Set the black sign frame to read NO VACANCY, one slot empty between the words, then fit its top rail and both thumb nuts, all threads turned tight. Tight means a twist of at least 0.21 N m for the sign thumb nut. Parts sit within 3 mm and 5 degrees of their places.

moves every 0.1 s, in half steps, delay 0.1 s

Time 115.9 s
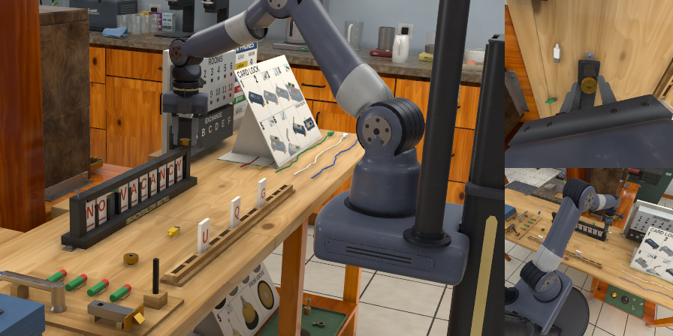C517 R463622715500600500598500519035e522525668

R502498498500398502500
R504498497500436502500
hold
hold
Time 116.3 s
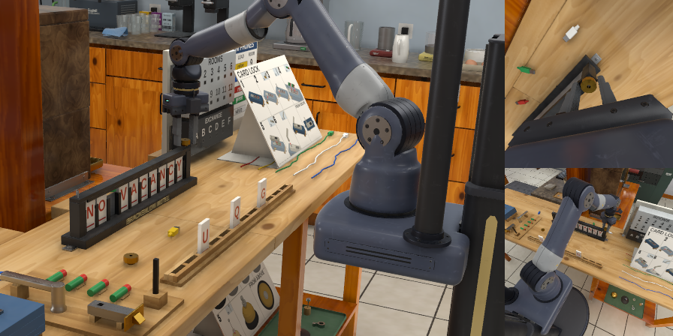C517 R463622714499600500577501563035e522525668

R500500500500500500465
hold
R502498500
hold
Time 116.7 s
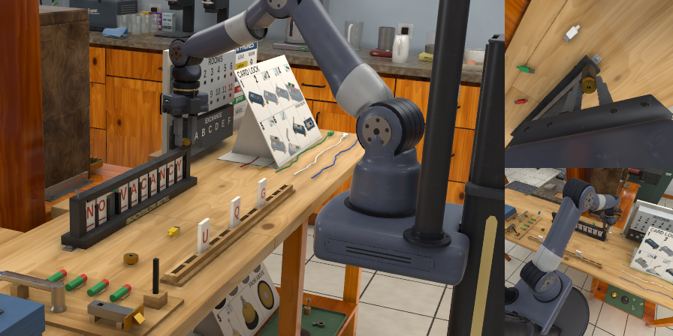C517 R463622714500600500577500563027e522525668

hold
hold
R502498500500546500500
R502498500500594500500
R502498500500610500500
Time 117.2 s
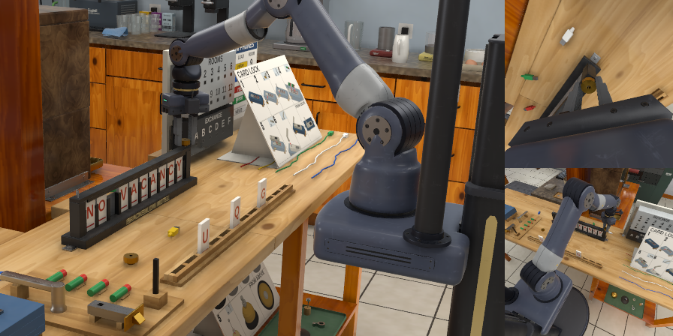C517 R463622714499600500594501533027e522525668

R502498500500608500500
R502498500500608498500
R502498500500610498500
R502498500500610500500
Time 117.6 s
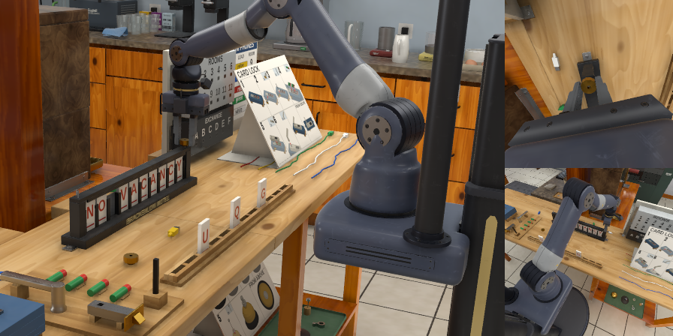C517 R463622714499600500588501452027e522525668

R502498500500608498500
R502498500500610498500
R502498500500610500500
R502498500500608500500
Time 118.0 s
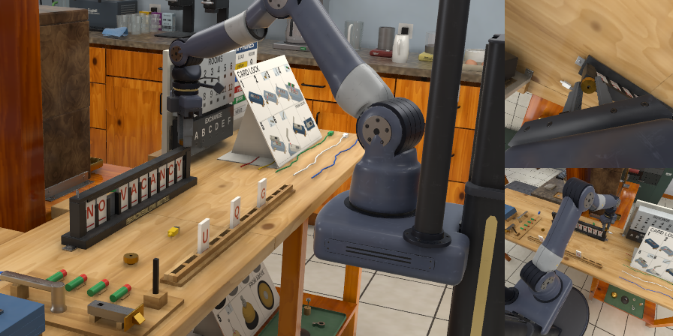C517 R463622714499600500524500403027e522525668

R502496500500610500500
R502496500500610500500
R502496500500610500500
R502496500498610500500
